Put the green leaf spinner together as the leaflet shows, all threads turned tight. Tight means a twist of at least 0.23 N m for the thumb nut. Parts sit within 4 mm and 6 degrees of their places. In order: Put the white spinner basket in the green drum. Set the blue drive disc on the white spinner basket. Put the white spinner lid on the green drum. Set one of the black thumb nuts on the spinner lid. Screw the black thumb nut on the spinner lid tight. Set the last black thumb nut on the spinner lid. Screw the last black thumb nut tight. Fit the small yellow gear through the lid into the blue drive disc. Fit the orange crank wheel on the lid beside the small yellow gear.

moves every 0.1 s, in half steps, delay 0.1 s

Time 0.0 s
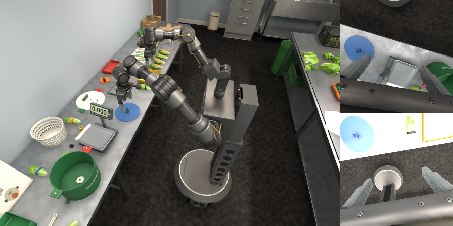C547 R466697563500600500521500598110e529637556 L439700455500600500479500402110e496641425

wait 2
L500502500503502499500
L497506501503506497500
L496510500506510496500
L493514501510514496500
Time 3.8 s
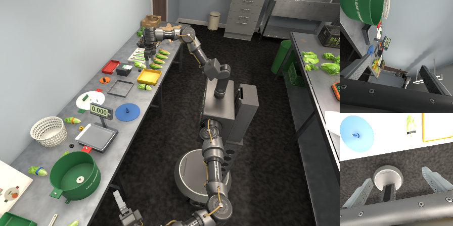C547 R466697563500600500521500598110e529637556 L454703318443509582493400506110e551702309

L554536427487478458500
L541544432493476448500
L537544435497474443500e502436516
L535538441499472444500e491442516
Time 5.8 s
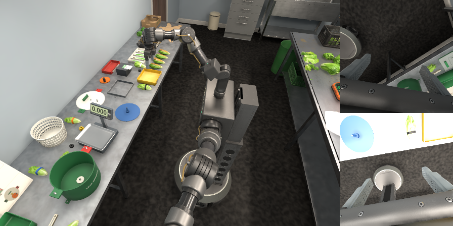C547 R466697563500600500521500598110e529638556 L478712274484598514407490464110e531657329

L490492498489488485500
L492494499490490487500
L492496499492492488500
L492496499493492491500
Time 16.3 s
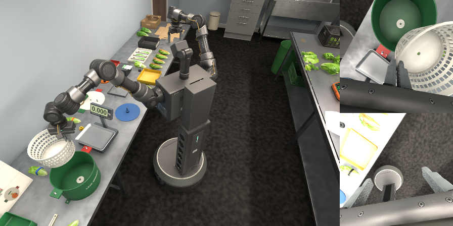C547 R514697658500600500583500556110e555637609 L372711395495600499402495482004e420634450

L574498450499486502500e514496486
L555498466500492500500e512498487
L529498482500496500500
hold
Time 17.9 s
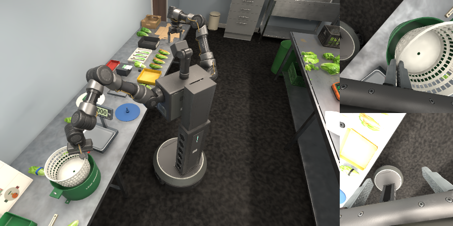C547 R514697658500600500583500556110e555637609 L391730381494600498404493472004e415641443

L501570498
L500556500
L500536500
hold
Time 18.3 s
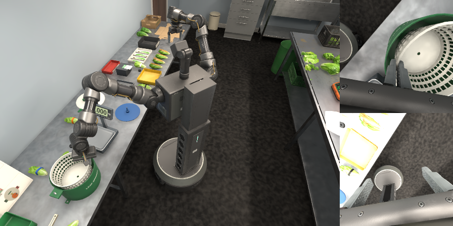C547 R514697658500600500583500556110e555637609 L391745381494600498404494472004e409648440

L501500503
hold
hold
hold
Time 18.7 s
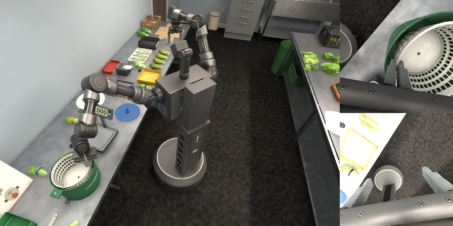C547 R514697658500600500583500556110e555637609 L391747381494600498404493472004e409649440

hold
hold
L501496503
hold
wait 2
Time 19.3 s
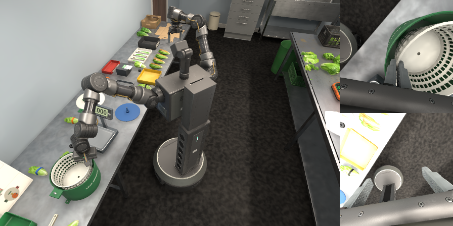C547 R514697658500600500583500556110e555637609 L391747381494600498404493472004e409649440

L501500498
L501506498
L500510500
L500510500
L500508500
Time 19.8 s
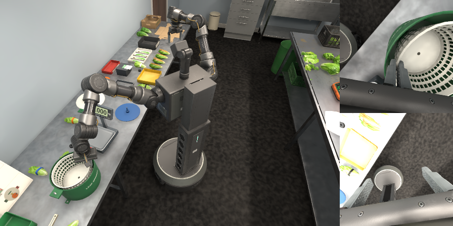C547 R514697658500600500583500556110e555637609 L391749381494600498404494472004e408649439

L500510500
L500510500
L500510500
L499510502
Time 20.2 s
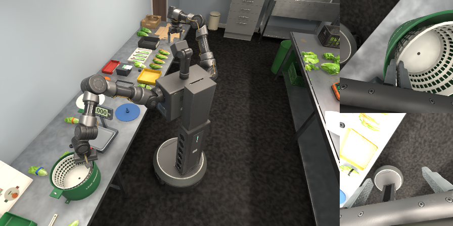C547 R514697658500600500583500556110e555637609 L391751381494600498404493472004e408651439

L499510502
L500510500
L502510501
L502510501
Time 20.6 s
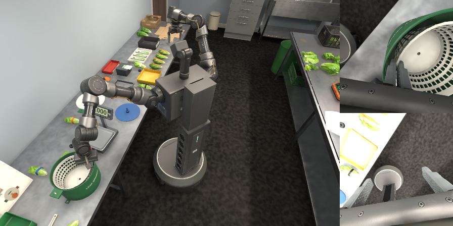C547 R514697658500600500583500556110e555637609 L391754381494600498404493472004e407652438

L500508500
L501504498
hold
hold
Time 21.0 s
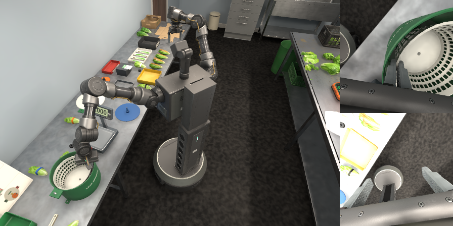C547 R514697658500600500583500556110e555637609 L391755381493600498404493472004e406653437

L502500501498498499500
hold
L500500500
L500500500501500498510
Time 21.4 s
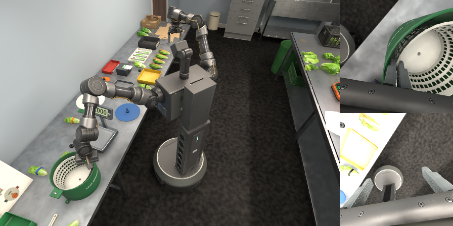C547 R514697658500600500583500556110e555637609 L391756381493600497405493471004e406653438

L499500497500500500508
L498500499
hold
L502496501
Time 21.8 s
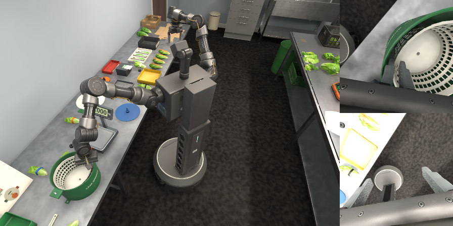C547 R514697658500600500583500556110e555637609 L390755381493600497404493471012e406653438

L504474502e503490510
L504446502e512474518
L504428502e520464521
L501424503500504500503
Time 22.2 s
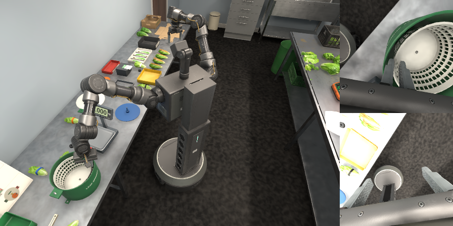C547 R514697658500600500583500556110e555637609 L391748381493600497405493471012e407650439

L488424514500510500500
L471426529500516500505
L448450552501520498500
L429480575501522498500e478496554
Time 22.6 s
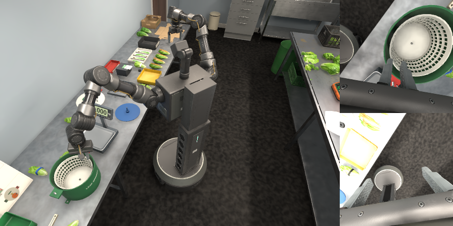C547 R515697658500600500583500556110e556637610 L387733385493600497402493479017e412642445

L418500585501520498500e468506558
L414502584500520500504e472506553
L414500584500520500500e477506547
L419500583502520501500e479508541
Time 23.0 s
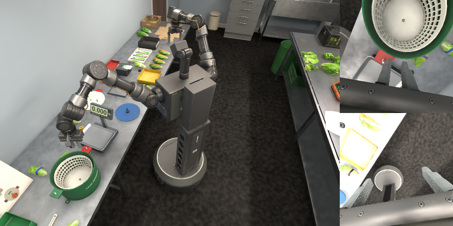C547 R514697658500600500583500556110e555637609 L369732403494600498400494494021e407642457

L420498584503520499500
L419498583501520498504
L417500583500520500500
L419500583500520500500
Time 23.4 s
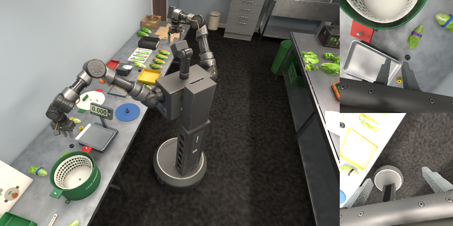C547 R514697658500600500583500556110e555637609 L352732421495600499401495509025e402644465

L423500588500520500500e476522527
L428500592502522501505e476524527
L434500598502522501500
L441500603500524500500
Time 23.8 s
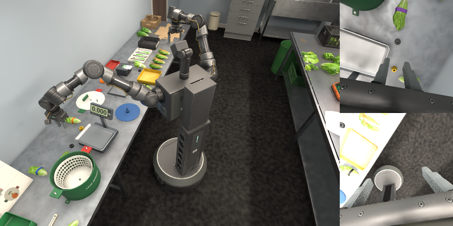C547 R514697658500600500583500556110e555637609 L336732440496600500403496525030e398649471

L454498607500524500500
L465498611501526498505
L480498613501526498500
L490500610500526500503e494512567
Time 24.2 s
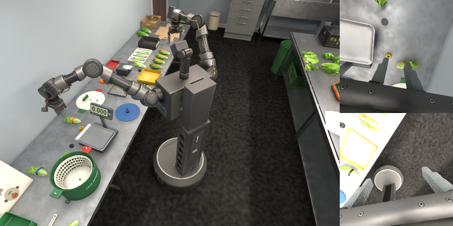C547 R514697658500600500583500556110e555637609 L327732463497600500409497542035e395651479

L494500579500520504500e479538572
L504500549502512501500e469560561
L511500531502508496500e471556540
L511500520e480536522
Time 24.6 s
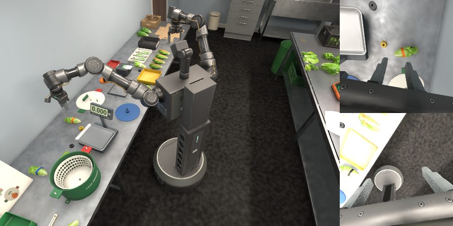C547 R514697658500600500583500556110e555637609 L327732478496600500415497553038e391659493

hold
hold
hold
hold
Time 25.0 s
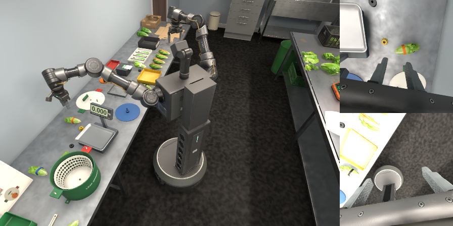C547 R515697658500600500583500556110e555637609 L328732480497600501416497554038e389663496

hold
L494464510499504497512e507476462
L486430524498506495500e511462425
L477426534499506497500e509472419
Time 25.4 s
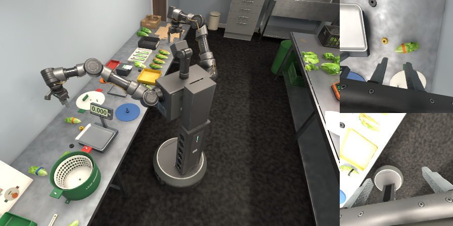C547 R514697658500600500583500556110e555637609 L326727482499600500417499556038e389661493

L477448536e497498443
L482472527501502498500e495506470
Le497504490
hold
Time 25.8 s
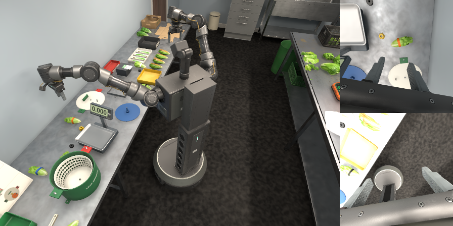C547 R514697658500600500583500556110e556637609 L322718488501600500418500558050e390659481

hold
hold
hold
B499500498
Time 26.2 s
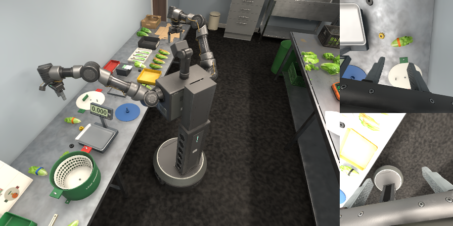C547 R515697658500600500583500556110e555637609 L323718488500600500418500558050e390659480

B494500494
B487500487
B480500477
R507496494 L505496498 B473501466
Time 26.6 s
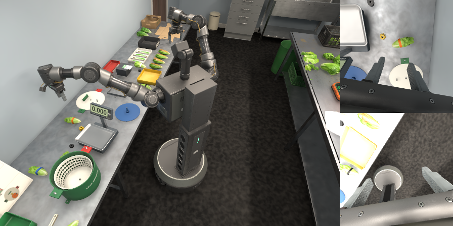C547 R517698655500600500583500555110e557637607 L324718486501600500419501558050e391659478

R507498499 B466502457
B460503450
B455504447
R503498497 L501498498 B450504444
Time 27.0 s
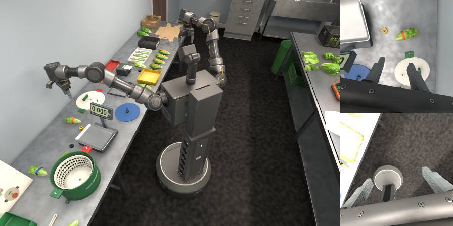C547 R542698643500600500589500546110e574637593 L333718495501600500425500566050e398659479

B445505442
B440506440
L502498501 B435506438
B432506438
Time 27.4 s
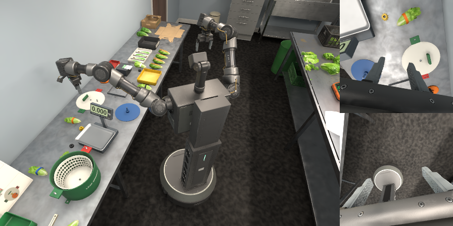C547 R578697618500600500595500531110e601637564 L347718508501600500437500578050e408659481

B431507437
B430507438
B427506439
B428506442
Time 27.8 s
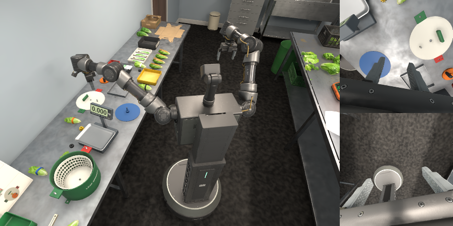C547 R616697580500600500599500511110e628637523 L368718519501600500454500589050e422659481

L497502497 B428506439
B430506440
B432506443
B435505446
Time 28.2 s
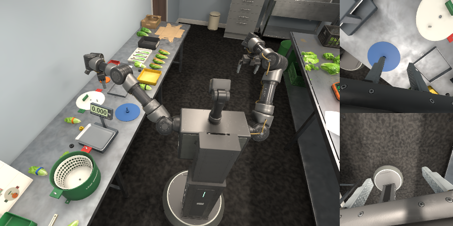C547 R645697534500600500600500491110e645637477 L389718523501600500472500596050e434659475

B438505450
B441504453
L497502501 B445504456
B451503462
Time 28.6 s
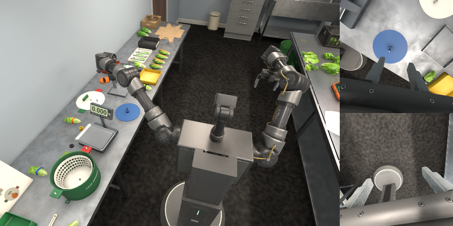C547 R662697491500600500597500474110e652637433 L407718524501600500489500599050e445659469

R499500502 B457502469
L498502504 B462502474
B468501478
R499500502 B475501485
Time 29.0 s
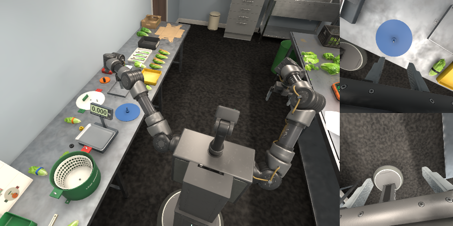C547 R669697460500600500593500463110e653637402 L420718523501600500501500600050e451659463

R498502504 L498502499 B481501491
L497502501 B489501495
B495500500
hold
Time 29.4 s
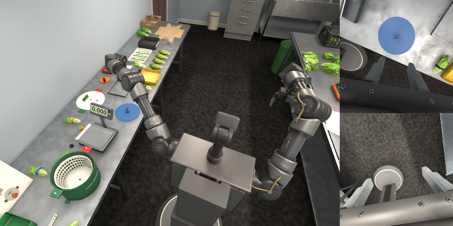C547 R669697450500600500592500460110e651637389 L422718519501600500504500600050e453659459

R501500503
hold
hold
hold
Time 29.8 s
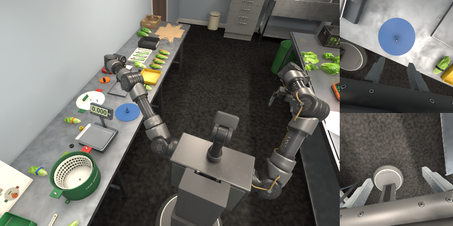C547 R669697451500600500592500461110e650637390 L422718519501600500504500600050e452659459

hold
hold
hold
hold
